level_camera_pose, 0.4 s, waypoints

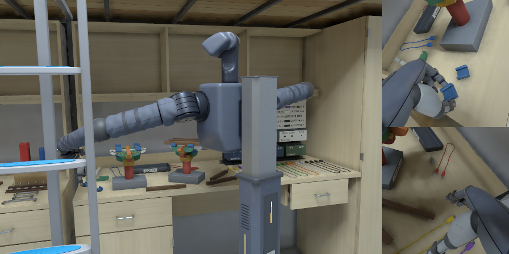R 236 321 1767, -6 96 -27, -77 12 63, 96, tips 15 -12 123, 21 106 124, 4 106 125, -13 107 122, -28 104 102. L -519 424 1459, 0 100 0, -47 0 -88, 14, tips 15 -27 125, 15 -68 126, 7 -43 68, -10 -41 61, -21 -40 55. Base. Camera 478, 0 11 99, 100 2 0
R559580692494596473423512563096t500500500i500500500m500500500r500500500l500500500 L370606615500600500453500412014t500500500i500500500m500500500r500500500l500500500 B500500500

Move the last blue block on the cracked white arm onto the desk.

L370611615501600500453501412000t500495499i500506499
